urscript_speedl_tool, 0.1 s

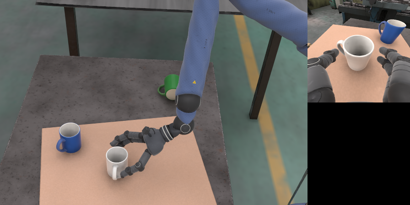R -70 1191 980, -85 47 -24, -27 1 96, 115, tips 0 -69 177, 15 68 178, -15 68 178. Camera 1271, 3 68 73, 100 -4 0

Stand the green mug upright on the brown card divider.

speedl(in_tool([0.022, 0.057, -0.152, 0.00, 0.00, 0.00]), a=5)
rq_move(61)
set_thumb([0.000, 0.000, 0.000])
set_index([0.000, 0.000, 0.000])
set_middle([0.000, 0.000, 0.000])
